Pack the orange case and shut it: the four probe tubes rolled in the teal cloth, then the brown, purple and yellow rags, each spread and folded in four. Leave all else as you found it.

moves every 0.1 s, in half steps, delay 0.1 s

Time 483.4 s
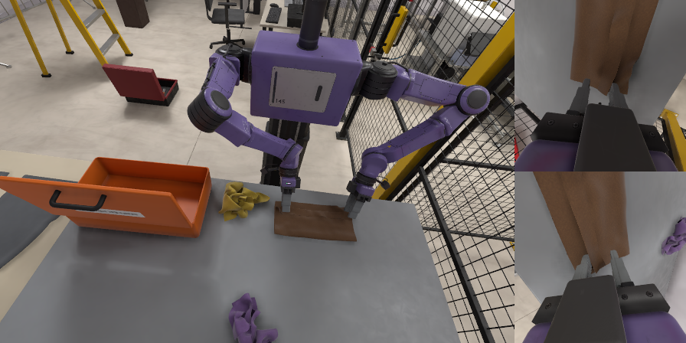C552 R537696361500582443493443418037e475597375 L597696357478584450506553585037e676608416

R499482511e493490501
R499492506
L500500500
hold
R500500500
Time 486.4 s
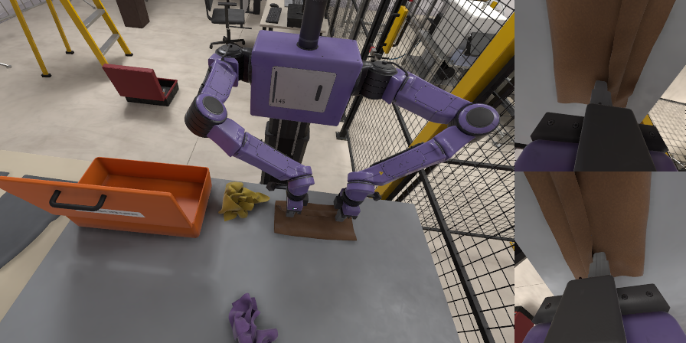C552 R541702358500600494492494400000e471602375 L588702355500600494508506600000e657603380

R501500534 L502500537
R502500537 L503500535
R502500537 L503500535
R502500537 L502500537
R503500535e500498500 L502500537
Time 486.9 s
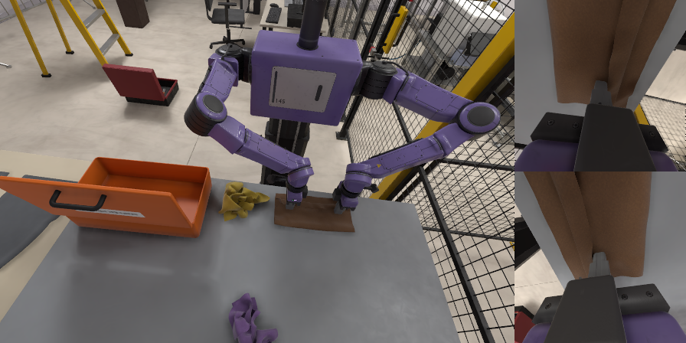C552 R542702366500600494492494400000e472600375 L589702363500600494508506600000e659603382

R503500535 L502500537
R503498535 L503498535
R503492535 L501492534
R502484528 L502484528
R501476521 L502476519
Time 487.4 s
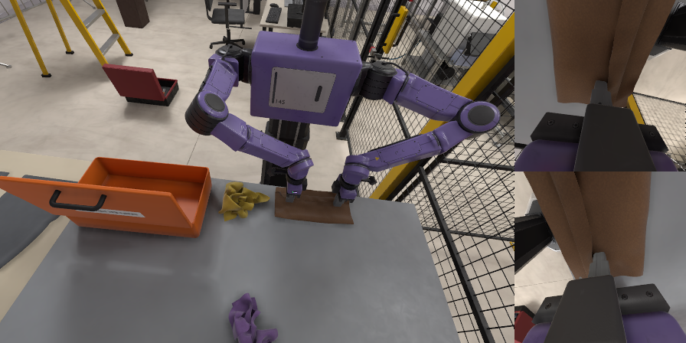C552 R543701373500600494492494400000e473600375 L590701370500600495508505600000e661604385

R501474512 L501474512
R501476507e493490501 L499476506
R501482503e497494501 L500482504e506498505
R499490502 L499490502e504502506
R499496502 L499496502e505504504
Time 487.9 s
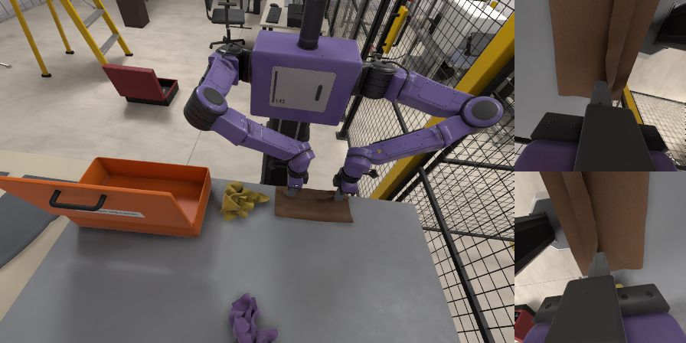C552 R543696376500600494492494400000e472596375 L590696373500600494508506600000e664602387

Le501502503
hold
hold
L500500500
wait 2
R500502500502500501500 L500502500503500499500
R498504499504500500510 L503504499505500498510
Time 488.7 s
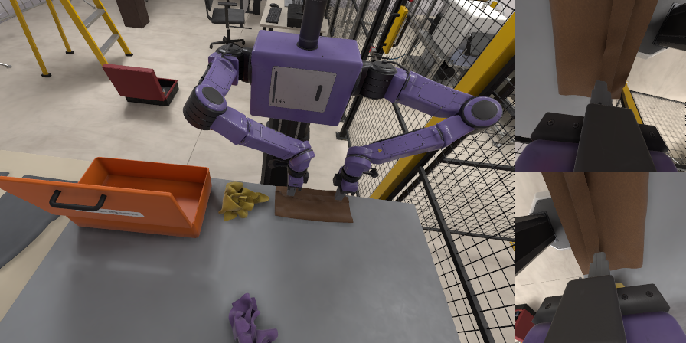C552 R543695377500600495492495400000e472596375 L590695373500600495508505600000e664603388

R494508499512500499506 L504508497512498499507
R490512497517500497508 L504514495516498499500
R489518495523500498500 L504518495522500500504
R489522495523500498500 L504522495523500498500
R491524496518498500500 L503522495518500500500
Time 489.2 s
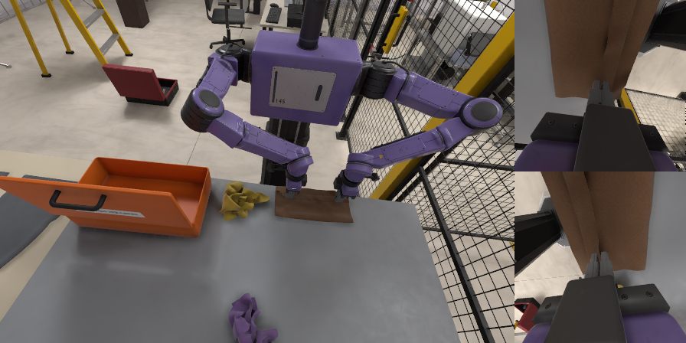C552 R541698376501600506492506401006e469600375 L591698373501600506508494600006e661603385

R495522497 L501522498
R498516499 L502516501
R501510503 L502510501
hold
hold
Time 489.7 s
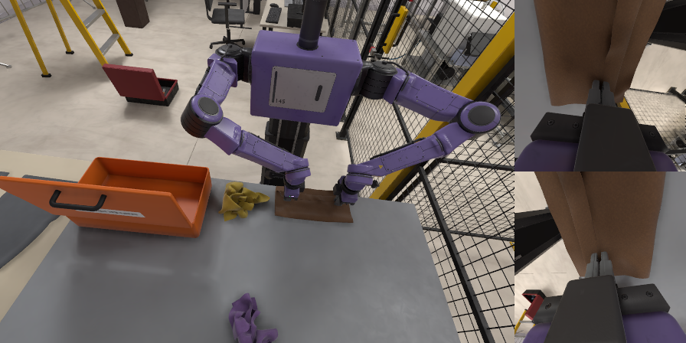C552 R541702376501599512493512401006e469603375 L591702372501599512508488599006e660604383

hold
R498502495500502500500 L499502497
R498502490e490508502 L499502493501500498500
R497502483 L499502484
R497502474 L497502474
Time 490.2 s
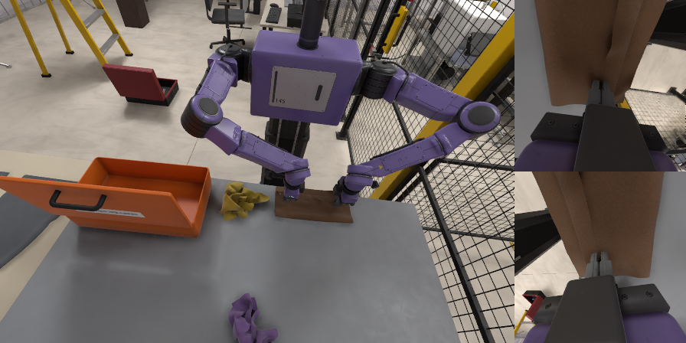C552 R540702375501599512492512401006e469603375 L591702372501599512507488599006e660603382

R497502465 L496502462
R497502456 L497502456e488500488
R497502452 L497502452e486502487
R496502449 L498502450e485502486
R496502449 L496502449e486498484
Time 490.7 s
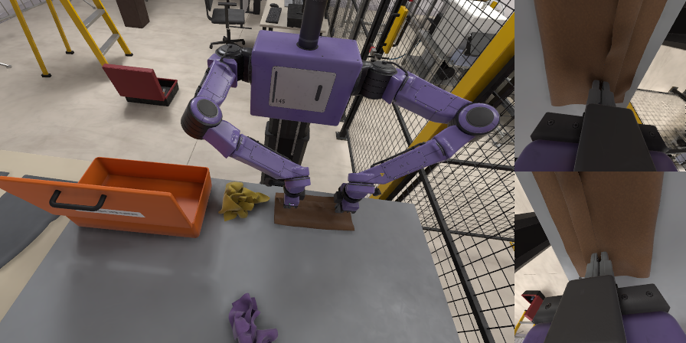C552 R540702366501599512492512401006e468605375 L590702363501599512507487599006e657603379

R496502449 L496502449e486498484
R495502451 L496502449e484500483
R495502451 L497502452e484500483
R496502458 L497502456e487500485
R497502465 L497502465
